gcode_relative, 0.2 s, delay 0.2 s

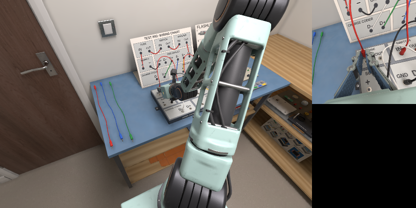R 562 -182 95, 79 0 -61, 1 -100 1, 11. Base. Camera -8 103 683, 61 -27 -75, -41 -91 0

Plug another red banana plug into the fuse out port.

G91 G1 X-2.5 Y-15.8 Z-1.5 A0.0 B0.0 C0.0 S5.3
